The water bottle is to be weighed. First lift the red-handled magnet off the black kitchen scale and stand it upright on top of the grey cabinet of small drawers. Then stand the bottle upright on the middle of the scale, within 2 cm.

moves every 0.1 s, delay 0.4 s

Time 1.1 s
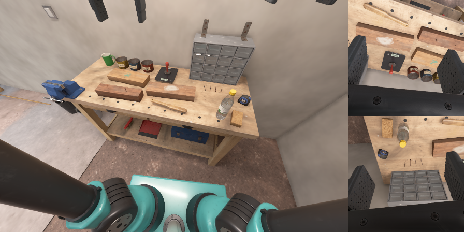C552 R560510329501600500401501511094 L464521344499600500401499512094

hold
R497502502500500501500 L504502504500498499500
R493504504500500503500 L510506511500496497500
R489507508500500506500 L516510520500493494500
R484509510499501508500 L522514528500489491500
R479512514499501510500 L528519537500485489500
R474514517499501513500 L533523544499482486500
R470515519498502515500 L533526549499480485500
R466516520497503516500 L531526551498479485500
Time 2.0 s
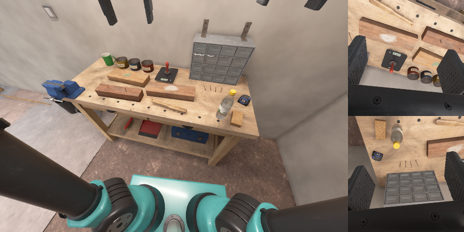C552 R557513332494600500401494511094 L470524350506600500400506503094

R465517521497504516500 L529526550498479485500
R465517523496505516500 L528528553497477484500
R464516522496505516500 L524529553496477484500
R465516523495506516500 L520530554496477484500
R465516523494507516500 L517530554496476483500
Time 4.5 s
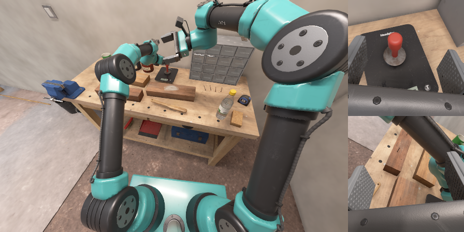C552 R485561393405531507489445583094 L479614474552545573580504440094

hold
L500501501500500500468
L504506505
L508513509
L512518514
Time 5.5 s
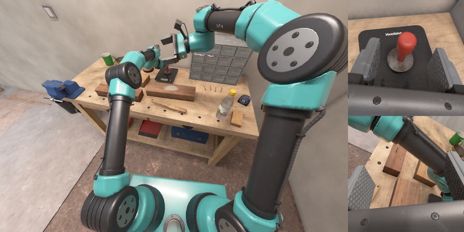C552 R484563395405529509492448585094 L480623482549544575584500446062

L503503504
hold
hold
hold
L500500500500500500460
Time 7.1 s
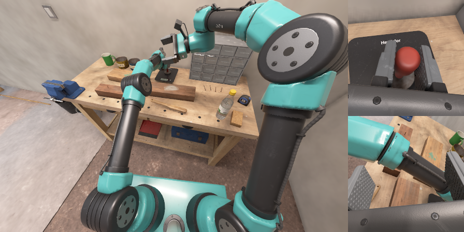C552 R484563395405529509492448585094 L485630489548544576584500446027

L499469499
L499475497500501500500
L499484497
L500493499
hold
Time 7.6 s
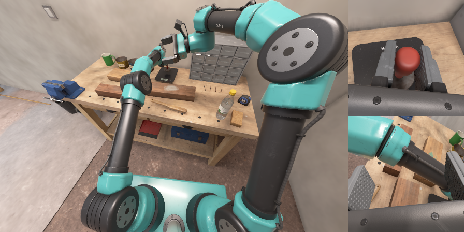C552 R484563395405529509492448585094 L485621489549544575584500446027

hold
hold
L497496490
L493494479
L488493467
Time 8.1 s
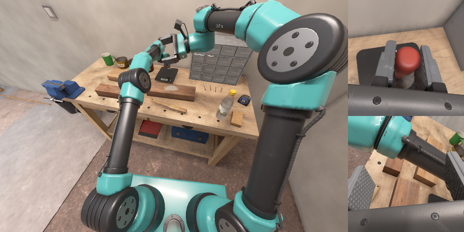C552 R484563395405529509492448585094 L485613488549544575584500445027

L486498458500501500500
L484498449500502500500
L482500445
L481500441500502500500
L481502441
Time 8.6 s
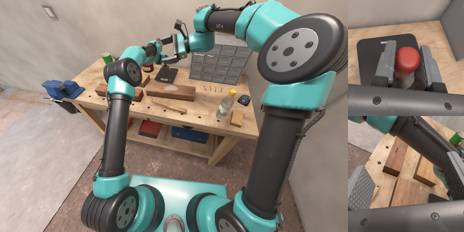C552 R484563395405529509492448585094 L482611477549544575584500445027

L482505445499502500500
L484507451
L487509458
L489510466
L493512477
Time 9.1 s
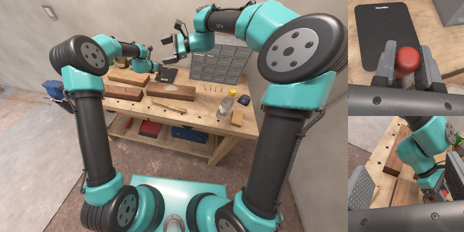C552 R484563395405529509492448585094 L472612446551544574583500444027

L495513487
L498512494
L499509499
hold
L500501500
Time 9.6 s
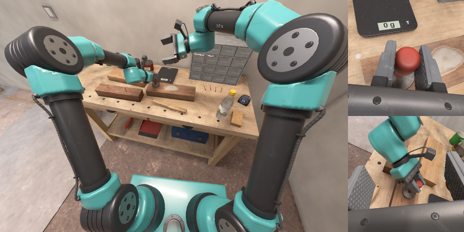C552 R484563395405529509492448585094 L466617427552544573582500443027

hold
hold
L500500500500500500540
R500501501 L500499500500500500540
R497507505498502502500 L500499500500500500540
R494515511494504503500 L500499499500500500540
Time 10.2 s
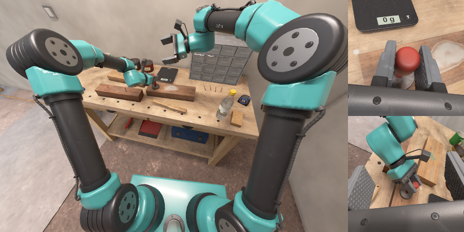C552 R484563395405529509492448585094 L465620427552544573582500442027

R490525518491507505500 L496499494500500500540
R488533523488510507500 L491497488500500500538
R487543528485513508500 L485494480
R488548530483514508500 L481491474
R489551529483514507500 L474489468499499500500
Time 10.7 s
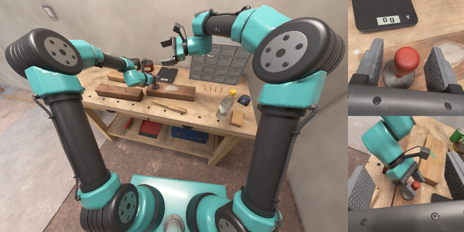C552 R482566398404527511496451587094 L465620426552544573582500442056

R492548525484513506500 L468489465499497500500
R494542520486512505500 L465491468498495500500
R497534515489510504500 L467495474497495500500
R498526510492507503500 L471497477498495500500
R499519507494505502500 L476497480498495501500
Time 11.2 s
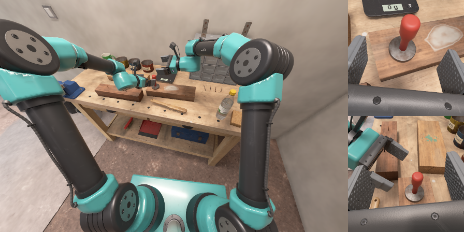C552 R475592414406519528525482595094 L454615412551544574583500444094

R500509504 L484498485499496501500
R500502501 L490499489499498500500
R499499500500500500500 L494499495
hold
R500500500 L500500500
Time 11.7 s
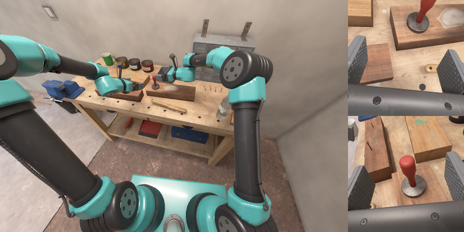C552 R474607420410519538539500592094 L439613400544547577587498451094

hold
R499501500500500500468
R494506501
R488511503
R481516505
R478519507
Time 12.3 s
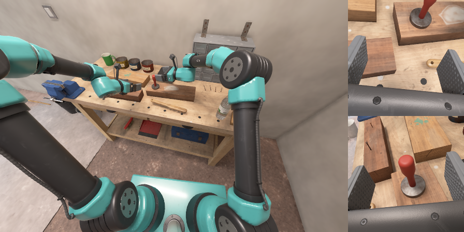C552 R474607420410519539539500592094 L436612397542548577588498453094

R479518508
R482513507
R486509505
R491506503
R496503502
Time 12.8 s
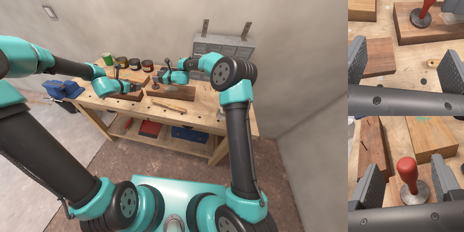C552 R465615423410519539539500592062 L436612397542548577588498453094

hold
R500500500
hold
R500500500500500500460
R500500500500500500460
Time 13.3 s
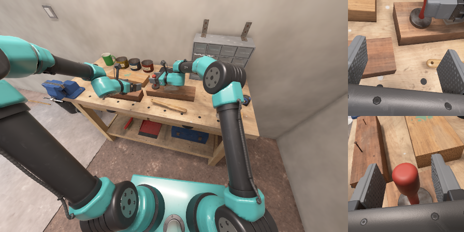C552 R459619425410519539539500592062 L436612397542548577588498453094

R500500500500500500460
R500500500500500500460
R500500500500500500460
hold
hold
hold
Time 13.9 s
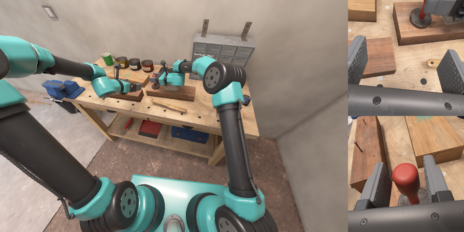C552 R459619425410519539539500592040 L436612397542548577588498453094

R500498500
R500491500
R500481500
R500473500500501500500
R501468500
R500470500500502500500
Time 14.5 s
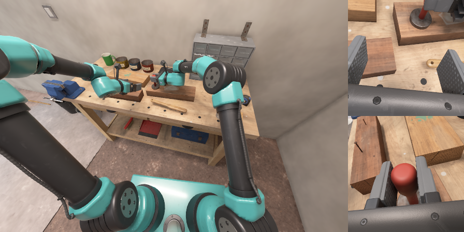C552 R459618425410519539539500592027 L436612397542548577588498453094

R500476501500502500500
R500487500
hold
R500499500
hold
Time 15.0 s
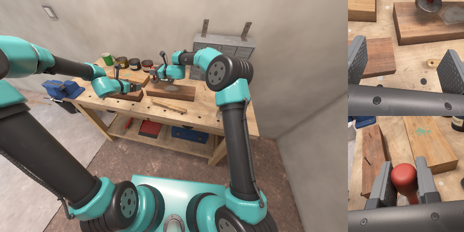C552 R459605425411519540541500591027 L436612397542548577588498453094

R500498500
R500490500500502500500
R501479501500503500500
R504467502500504500500
R508458505500506500500
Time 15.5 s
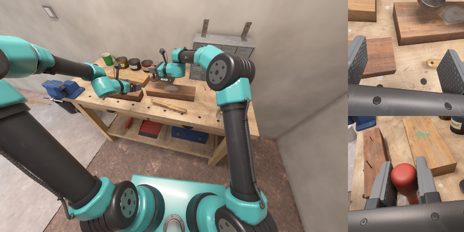C552 R459602425411519541542500591027 L436612397542548577588498453094

R515451508500509500500
R523450513500511500500
R532453518500511500500
R539460522500512500500
R544465524501513501500
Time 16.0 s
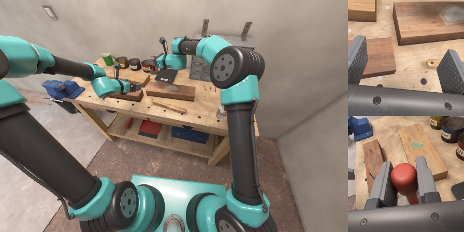C552 R462586427415520548549500587027 L436612397542548577588498453094

R546470525500513501500
R548472526500514500500
R550473526500514500500
R552476525500514500500
R553480524500514500500
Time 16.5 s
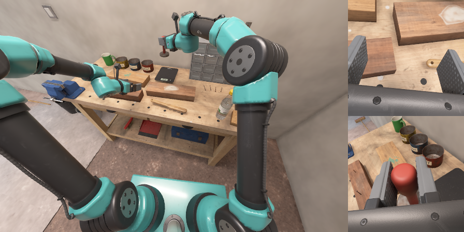C552 R482563438428519566568500574027 L436612397542548577588498453094

R554485523500514500500
R557491522500514500500
R557498519500513500500
R560504518500513500500
R560506516500512500500
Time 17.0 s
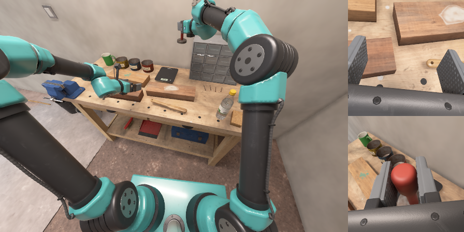C552 R511550452447519583584500554027 L436612397542548577588498453094

R560507516500512500500
R559508515500511500500
R557509515500509500500
R554508514500507500500
R548506513500506500500
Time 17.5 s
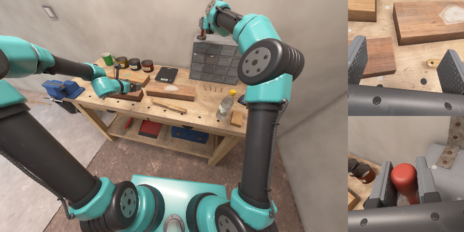C552 R543549462468519593595501532027 L436612397542548577588498453094

R541504510
R531505508
R521507505
R512510503
R506509502
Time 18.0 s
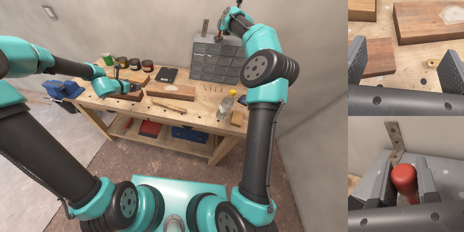C552 R570553469481519596598501519027 L436612397542548577588498453094

R502509501
hold
R500504500
hold
hold
